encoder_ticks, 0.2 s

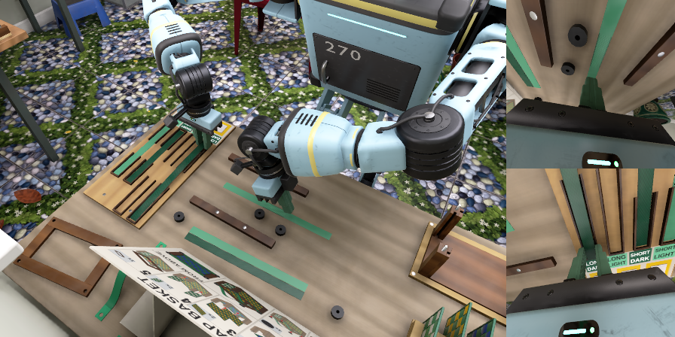R joints 101 68 -100 126 70 -74 61, 377 -308 28, 0 0 -100, 0 -100 0, 18. L joints 112 -3 -109 81 86 -94 -3, 446 1 43, -1 39 -92, -100 -3 0, 0. Torso joints 403. Base. Camera 881 183 758, -53 -34 -78, -54 84 0
3202,2821,914,3479,2849,1203,2744,18,3322,2013,810,2965,3032,981,2012,0,403,0,0,2048

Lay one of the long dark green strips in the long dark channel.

3199,2818,914,3472,2847,1206,2741,14,3308,2008,803,2956,3023,989,2013,0,403,0,0,2048
